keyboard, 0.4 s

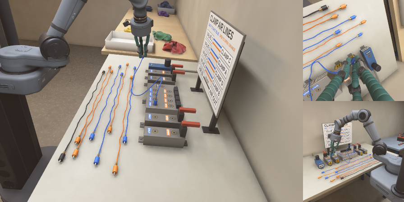R -11 394 1070, 11 95 29, -26 -25 93, 17. Base. Camera 1362, 5 54 84, 100 -10 0

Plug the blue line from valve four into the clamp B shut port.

> d32 r52 s34 k21 q10 l9 x17
